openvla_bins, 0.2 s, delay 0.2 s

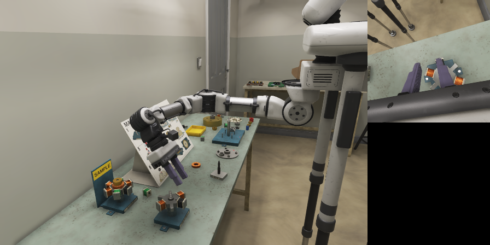R -10 178 770, 54 84 3, -43 31 -85, 30. Base. Camera 551, -4 -95 -31

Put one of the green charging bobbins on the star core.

125 119 153 147 158 174 116 128 128 128
